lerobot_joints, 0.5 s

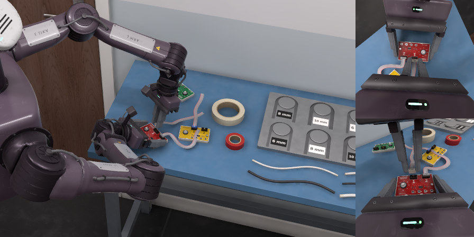R joints 59 4 -110 81 14 -72 -87, 540 123 17, 86 9 -50, 10 -99 0, 99. L joints 95 6 -128 51 -73 38 140, 560 129 54, -25 -2 -97, -9 100 1, 16. Torso joints 771. Base. Camera -107 -1099 1398, 38 62 -69, 87 -50 2
{"right_j1.pos": 59.0, "right_j2.pos": 3.7, "right_j3.pos": -109.8, "right_j4.pos": 80.7, "right_j5.pos": 14.2, "right_j6.pos": -72.4, "right_j7.pos": -86.9, "right_grip.pos": 90, "left_j1.pos": 95.1, "left_j2.pos": 6.2, "left_j3.pos": -128.5, "left_j4.pos": 51.1, "left_j5.pos": -72.7, "left_j6.pos": 38.3, "left_j7.pos": 139.5, "left_grip.pos": 14, "t1.pos": 770.8, "forward.pos": 0.0, "left.pos": 0.0, "turn_left.pos": 0.0}

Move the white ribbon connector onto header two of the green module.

{"right_j1.pos": 58.5, "right_j2.pos": 3.8, "right_j3.pos": -109.4, "right_j4.pos": 80.6, "right_j5.pos": 13.8, "right_j6.pos": -72.2, "right_j7.pos": -87.1, "right_grip.pos": 73, "left_j1.pos": 95.2, "left_j2.pos": 6.7, "left_j3.pos": -127.9, "left_j4.pos": 52.2, "left_j5.pos": -72.6, "left_j6.pos": 37.6, "left_j7.pos": 140.1, "left_grip.pos": 0, "t1.pos": 770.9, "forward.pos": 0.2, "left.pos": -0.1, "turn_left.pos": 0.0}
